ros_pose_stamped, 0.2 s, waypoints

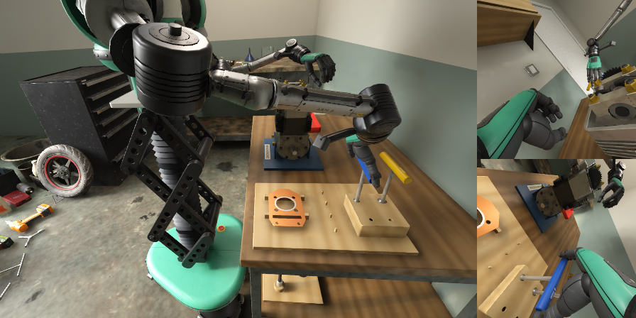R 567 -246 924, 43 1 -90, -8 100 -2, 96, tips 23 -12 121, 22 116 120, 3 117 125, -15 130 111, -33 115 94. L 534 166 1041, 32 -49 -81, -42 69 -59, 16, tips 15 -31 124, 21 -62 125, 4 -62 125, -12 -63 122, -28 -65 109. Base. Camera 313 -736 1242, -11 85 -51, 99 9 -6
right_pose: {position: {x: 0.5666, y: -0.2465, z: 0.9238}, orientation: {x: -0.042, y: 0.974, z: -0.002, w: 0.223}}
right_gripper: {position: 0.0960}
right_thumb: {thumb_x: 0.0235, thumb_y: -0.0115, thumb_z: 0.1207}
right_index: {index_x: 0.0220, index_y: 0.1158, index_z: 0.1198}
right_middle: {middle_x: 0.0026, middle_y: 0.1172, middle_z: 0.1248}
right_ring: {ring_x: -0.0152, ring_y: 0.1299, ring_z: 0.1107}
right_little: {little_x: -0.0332, little_y: 0.1154, little_z: 0.0941}
left_pose: {position: {x: 0.5340, y: 0.1663, z: 1.0410}, orientation: {x: -0.257, y: 0.916, z: -0.295, w: 0.092}}
left_gripper: {position: 0.0158}
left_thumb: {thumb_x: 0.0149, thumb_y: -0.0312, thumb_z: 0.1244}
left_index: {index_x: 0.0210, index_y: -0.0619, index_z: 0.1253}
left_middle: {middle_x: 0.0039, middle_y: -0.0623, middle_z: 0.1248}
left_ring: {ring_x: -0.0125, ring_y: -0.0625, ring_z: 0.1217}
left_little: {little_x: -0.0278, little_y: -0.0647, little_z: 0.1092}
base: {forward: 0.0000, left: 0.0000, turn_left: 0.000}

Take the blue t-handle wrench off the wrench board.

right_pose: {position: {x: 0.5670, y: -0.2470, z: 0.9235}, orientation: {x: -0.042, y: 0.974, z: -0.005, w: 0.222}}
right_thumb: {thumb_x: 0.0225, thumb_y: -0.0018, thumb_z: 0.1228}
right_index: {index_x: 0.0221, index_y: 0.1176, index_z: 0.1192}
right_middle: {middle_x: 0.0051, middle_y: 0.1043, middle_z: 0.1286}
right_ring: {ring_x: -0.0151, ring_y: 0.1299, ring_z: 0.1113}
right_little: {little_x: -0.0339, little_y: 0.1157, little_z: 0.0938}
left_gripper: {position: 0.0162}
left_thumb: {thumb_x: 0.0150, thumb_y: -0.0310, thumb_z: 0.1240}
left_index: {index_x: 0.0210, index_y: -0.0621, index_z: 0.1254}
left_middle: {middle_x: 0.0039, middle_y: -0.0625, middle_z: 0.1249}
left_ring: {ring_x: -0.0125, ring_y: -0.0624, ring_z: 0.1218}
left_little: {little_x: -0.0277, little_y: -0.0645, little_z: 0.1092}
base: {forward: 0.0001, left: 0.0001, turn_left: 0.000}
